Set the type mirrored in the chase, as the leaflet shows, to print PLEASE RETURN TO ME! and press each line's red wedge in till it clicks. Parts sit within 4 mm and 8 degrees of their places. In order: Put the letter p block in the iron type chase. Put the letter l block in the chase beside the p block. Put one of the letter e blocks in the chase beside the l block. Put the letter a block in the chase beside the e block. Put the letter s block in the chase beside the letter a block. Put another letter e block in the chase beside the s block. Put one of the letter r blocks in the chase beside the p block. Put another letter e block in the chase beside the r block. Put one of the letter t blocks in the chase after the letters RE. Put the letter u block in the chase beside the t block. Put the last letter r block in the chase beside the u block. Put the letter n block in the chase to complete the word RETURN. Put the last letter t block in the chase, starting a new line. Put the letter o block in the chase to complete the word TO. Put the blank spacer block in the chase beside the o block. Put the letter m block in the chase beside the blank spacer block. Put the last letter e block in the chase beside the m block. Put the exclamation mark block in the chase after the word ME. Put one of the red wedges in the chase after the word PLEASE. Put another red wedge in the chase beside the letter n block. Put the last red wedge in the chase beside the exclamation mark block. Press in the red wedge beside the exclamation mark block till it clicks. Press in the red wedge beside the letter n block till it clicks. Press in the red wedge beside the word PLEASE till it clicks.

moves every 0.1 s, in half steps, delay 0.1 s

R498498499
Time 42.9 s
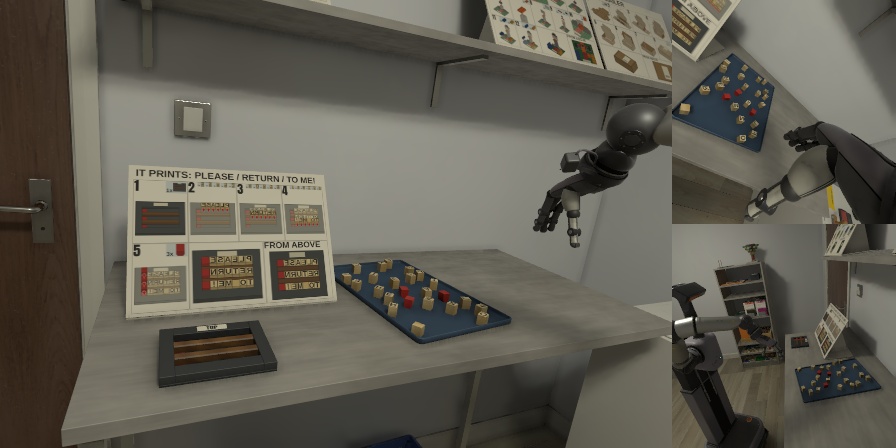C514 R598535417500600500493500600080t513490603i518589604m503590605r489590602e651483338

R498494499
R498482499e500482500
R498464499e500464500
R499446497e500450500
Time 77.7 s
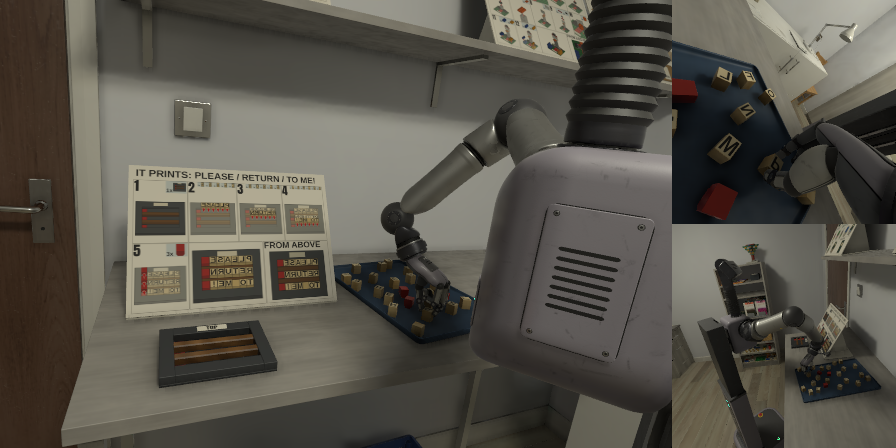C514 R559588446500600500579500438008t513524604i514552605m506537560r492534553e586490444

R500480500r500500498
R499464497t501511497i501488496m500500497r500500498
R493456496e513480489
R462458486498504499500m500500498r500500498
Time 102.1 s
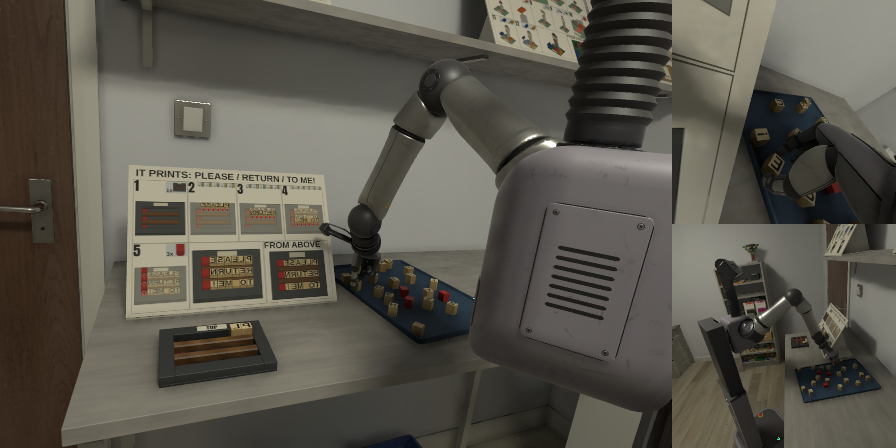C514 R523588479485599508549500587017t512519604i513560606m505537562r492534555e546480432

Rt500505500i500493500
Rt500505500i500493500
Rt501500500i500497499
Rt501504499i501493498
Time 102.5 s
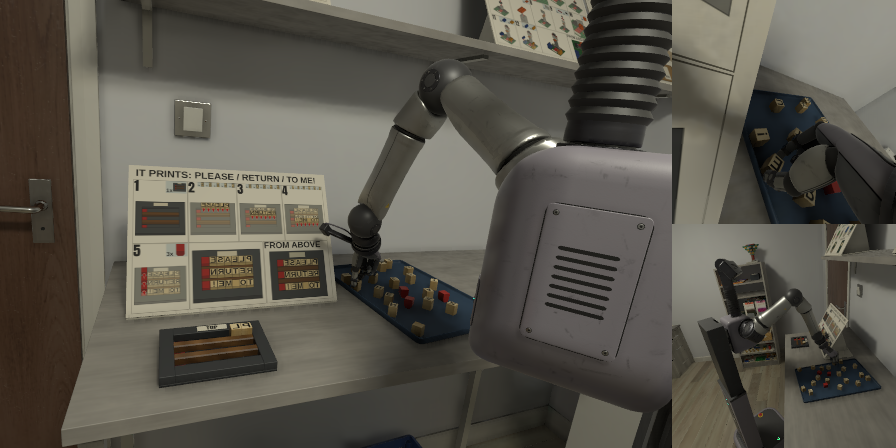C514 R523588479485599508549500587009t512523605i513553606m505537562r492534555e546480432

Rt501509497i502490496m500500497r500500498
Rt501513496i502489496
R499494497r500500497
R499484497i501489497m500500497
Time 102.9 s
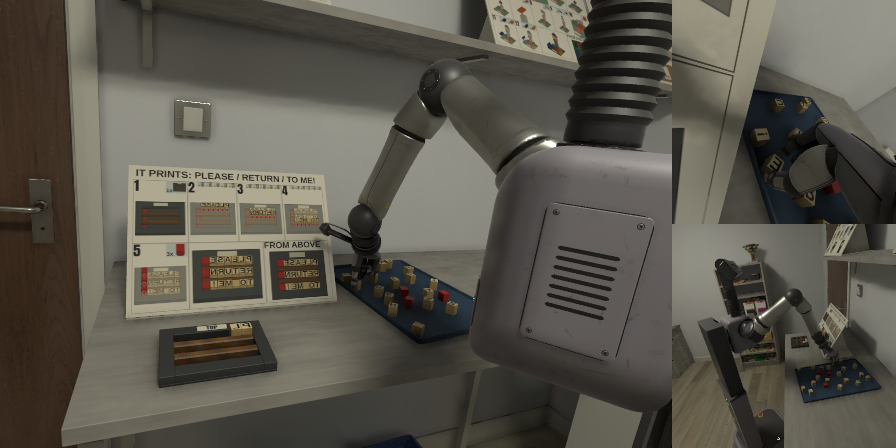C514 R523588479485599508549500587008t513524604i513551605m505537560r492534554e546480432

R499470497r500500498
R501458498i502488496m500500497r500500498
R505442491501498498500
R510422478502498496500t500511497m500500497r500500498
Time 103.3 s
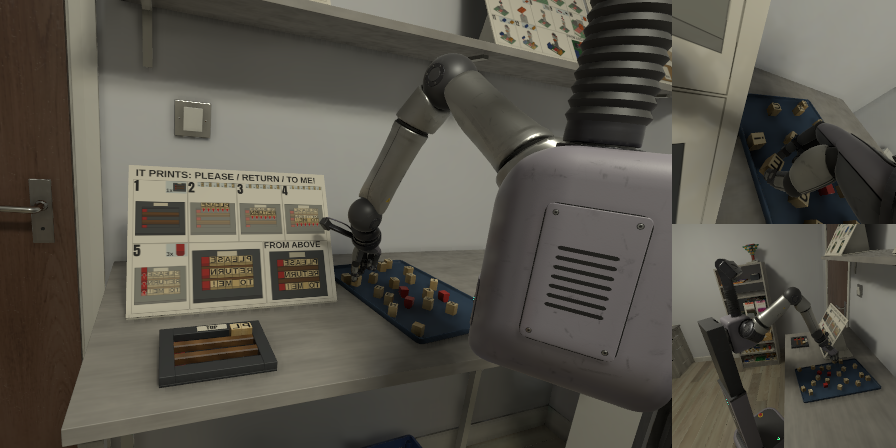C514 R523583479485598508549500587007t513524604i513552606m506537557r492534551e549475429

R505418448502492492500
R493430412501484489500m500500498r500500498
R470456388500474491500
R442480380498466495500m500501498r500501498
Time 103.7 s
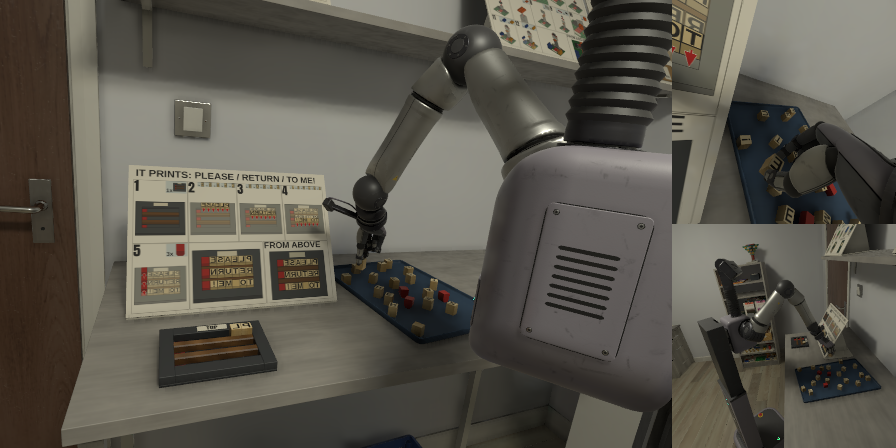C514 R523570469489599509543497590007t512524604i513551605m506537554r492534549e552464420

R420498384495460497500
R405508390493458501500
R397514396490458501500
R390516400489458503500t502511497r500501499e450512475
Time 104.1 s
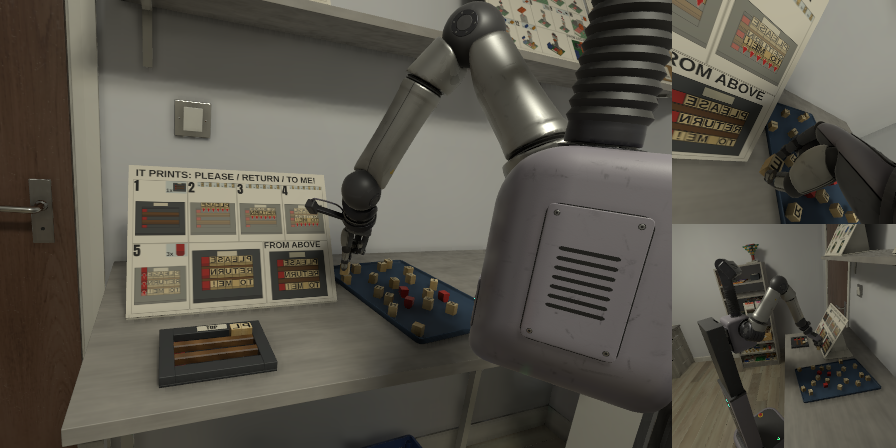C514 R509570448489599504521499598008t512524604i513551605m506538553r492535548e545463413

R387516402488458505500
R385518406488460505500
R386520409486460504500
R386520413485460503500
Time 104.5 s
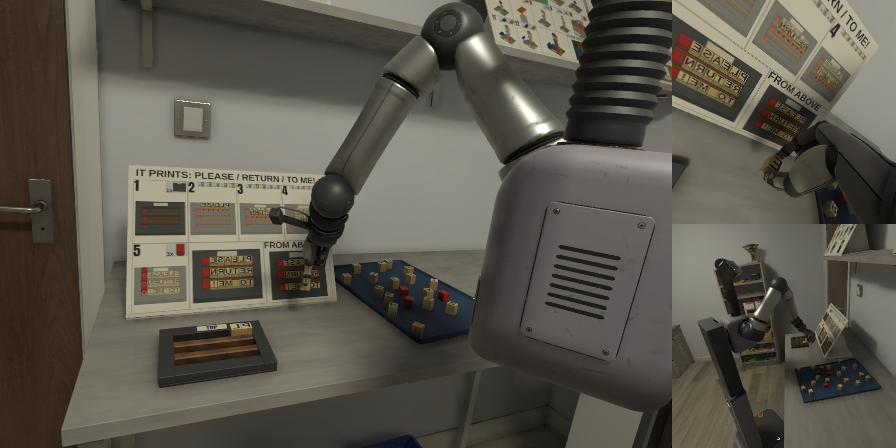C514 R488573431487599494496506600008t513524604i513551605m506538553r492536547e536467410

R390520418485460503500
R398520424487464502500
R411522434489468503500
R427524447490474501500
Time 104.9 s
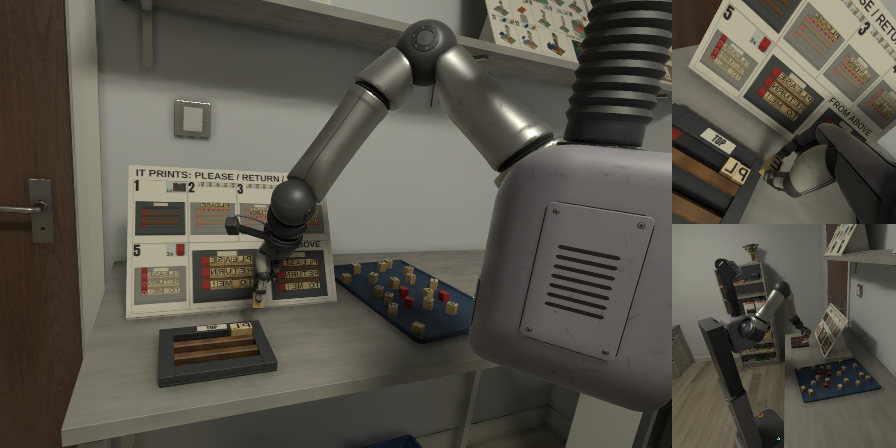C514 R467578415489598482470515594008t513524604i513551605m506538553r492536547e528474409

R449520463493482501500
R472514480
R489506492499496502500
hold
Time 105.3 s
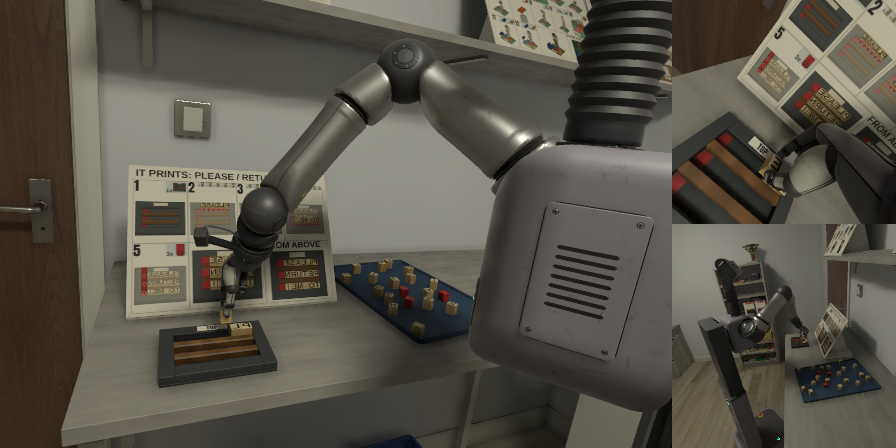C514 R461581410491597478463518591008t513523604i513551605m506538553r492536547e524479410

hold
hold
hold
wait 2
R503506499506500501500
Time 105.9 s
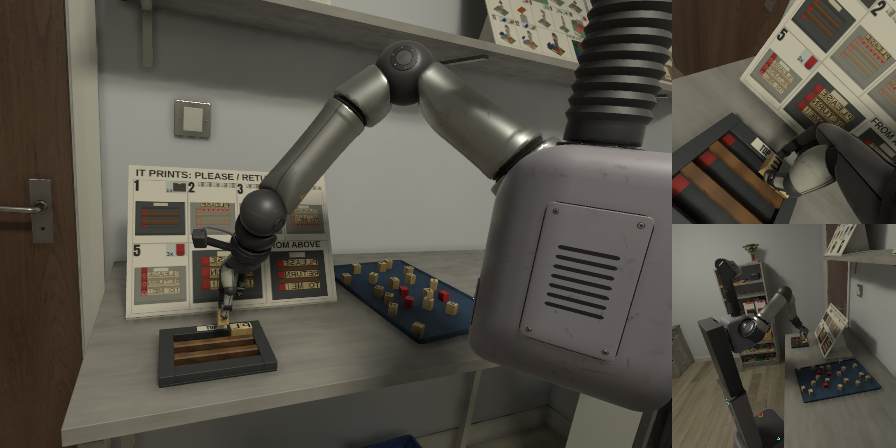C514 R461581411490597478462517591008t513523604i513551605m506538553r492536547e524479410

R502516501510500503500
R503522499510500503500e481508472
R501520498
R500516500
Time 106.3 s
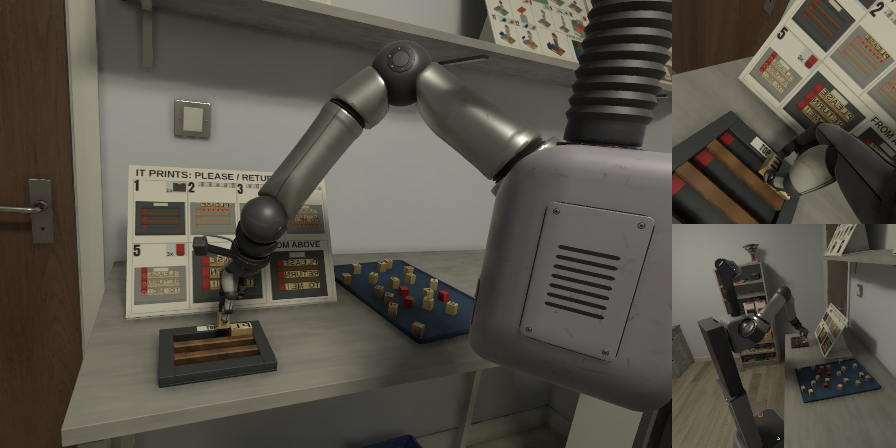C514 R461584411489598482462513592008t513523604i513551605m506538553r492536547e522480406

R500512500
R502508501504500502500
R502508501510500503500
R504510497517502507500
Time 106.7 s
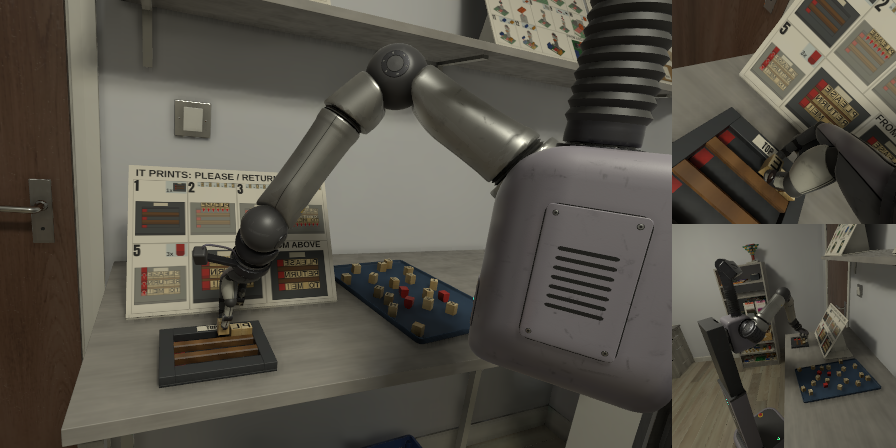C514 R461586411489598484462511592008t513523604i513551605m506538553r492536547e520481404

R506512494522500510500
R507512492522500510500
R506508494517500507500
R505504496
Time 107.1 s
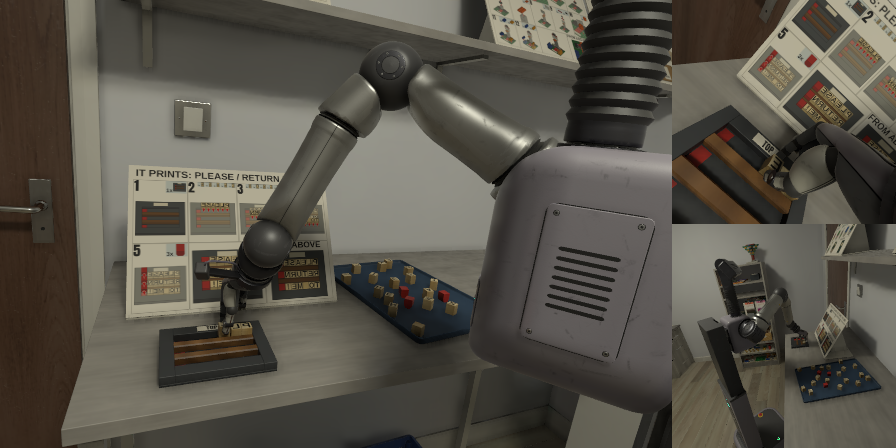C514 R461588411484599496462498592008t513523604i513551605m506538553r492536547e517483398

R504500497505500503500
R503500499
hold
Rt501513497i501490497
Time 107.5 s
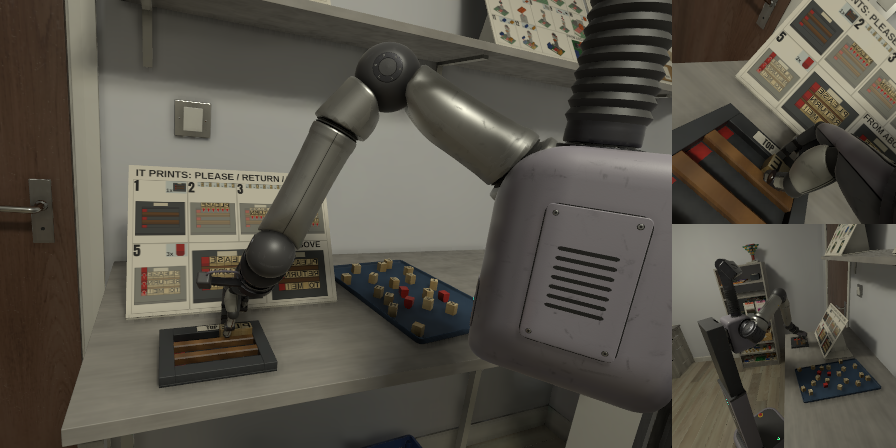C514 R462589411482598499462494592008t513523604i513551605m506538553r492536547e517483397

Rt501509498i501492498
Rt500503499i500497499
R499498497t500499500i501500500
Rt500497500i500502500
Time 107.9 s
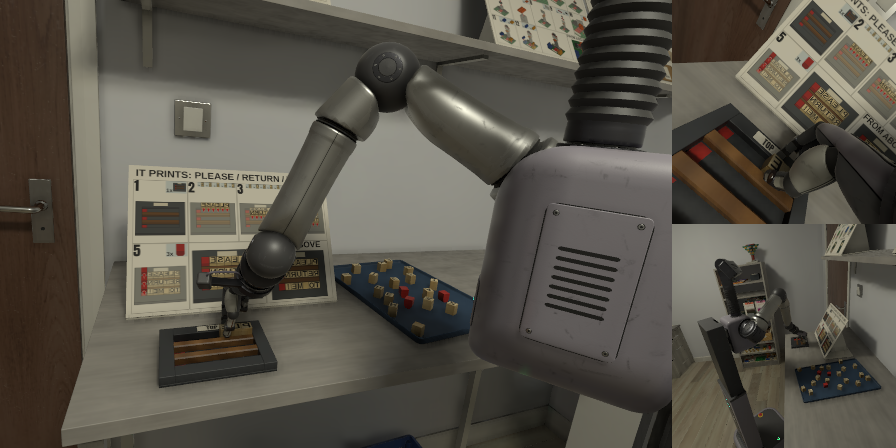C514 R462589411482598499462494592009t513523604i513552606m506538553r492536547e517483397

Rt500496500i500503500
Rt500496500i500504500
hold
Rt501500500i500504500m500499504r500499504
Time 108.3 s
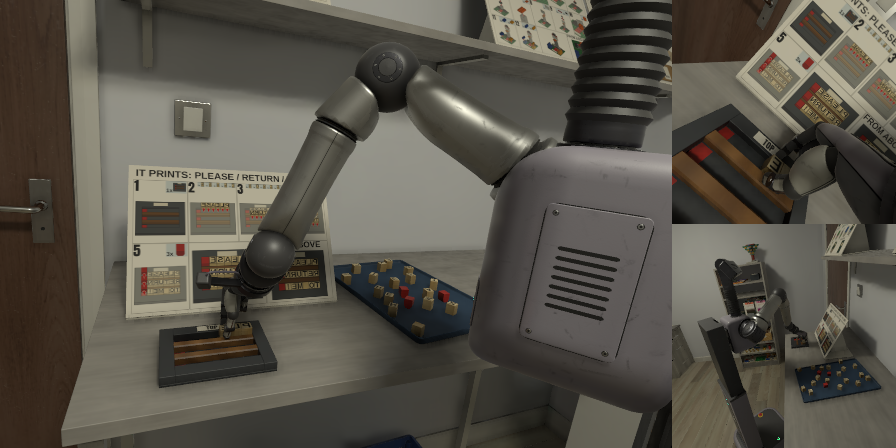C514 R462588411482598499462494592015t512519604i513555606m506538553r492536547e517483397

Rt500501500
Rm500499504
Rm500500504r500499503
R502500496m500500504r500499503
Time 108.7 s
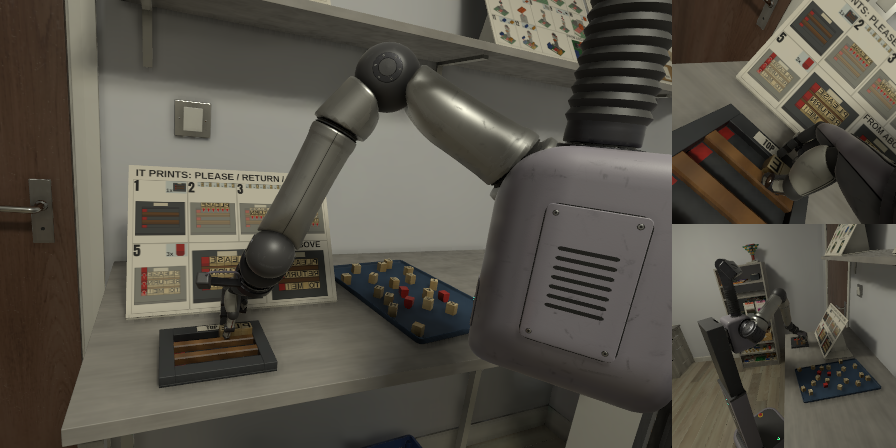C514 R462588411482598499462494592015t513519604i513558606m506537557r492535551e517483397

R502498496m500500504r500499503
R502494496r500500502
R502488496
R501478498r500500501
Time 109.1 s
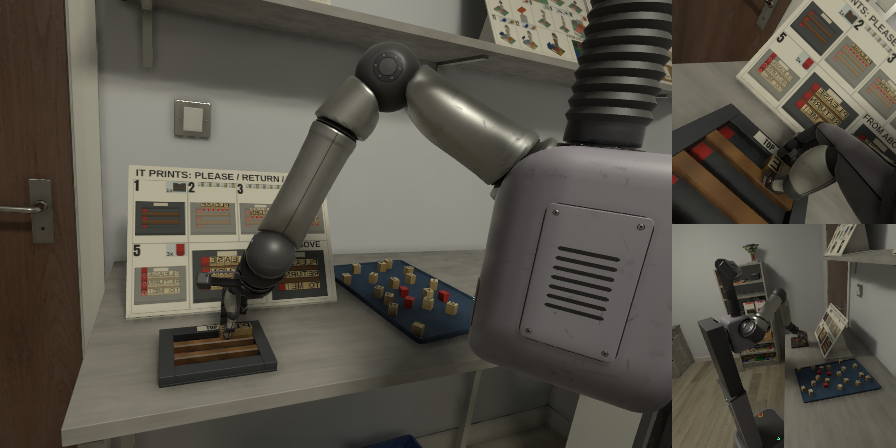C514 R462588410482598499462494592015t513520604i513559606m506537561r492534554e517482397

R508470502500504500500m500500501r500500501
R534466521496520507500
R566468542494538515500
R594474562494556519500
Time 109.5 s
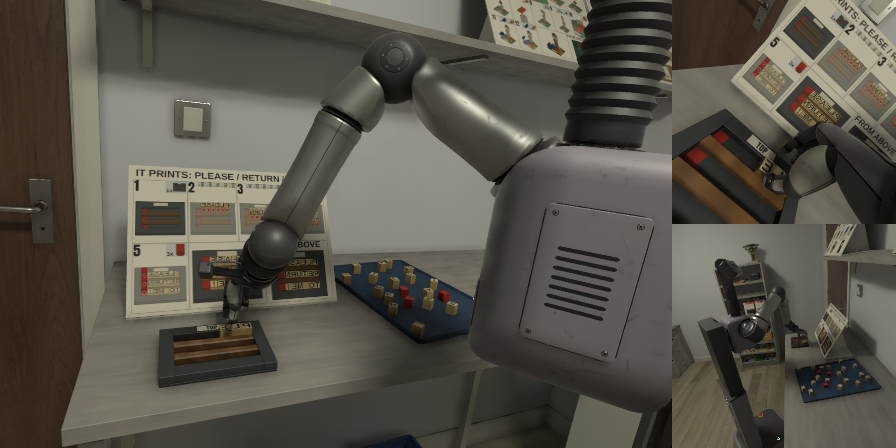C514 R467583414478598499472495596015t513520604i513559606m506537562r492534555e521477399

R611478572493568521500
R618484573495576522500
R617486570498578520500
R613488568502580517500e527484526
